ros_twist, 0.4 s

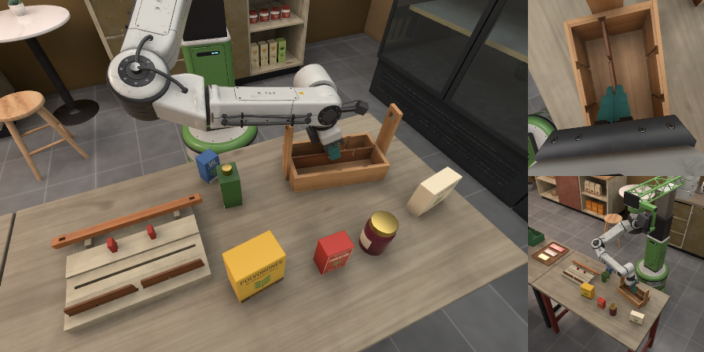R 624 272 49, 2 37 -93, 100 -6 0, 4. Base. Camera 1107 -31 571, -64 15 -75, 23 97 -1

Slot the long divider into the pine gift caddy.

twist: {linear: {x: 0.000, y: 0.001, z: -0.003}, angular: {x: 0.00, y: 0.00, z: 0.00}}
gripper: {position: 0.017}
cmd_vel: {linear: {x: 0.000, y: 0.000}, angular: {z: 0.000}}
